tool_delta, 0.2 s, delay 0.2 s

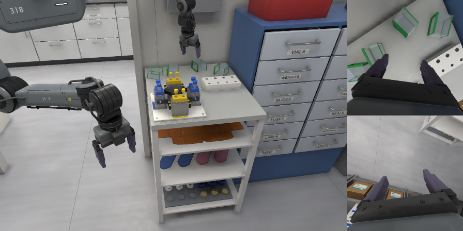R -182 547 539, 0 100 0, 79 0 62, 94. L 96 524 1319, 17 95 25, 83 0 -56, 86. Base. Camera 679, -1 59 81, 100 1 0

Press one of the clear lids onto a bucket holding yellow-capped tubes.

R500500500 L562499539524508436500 B500500500
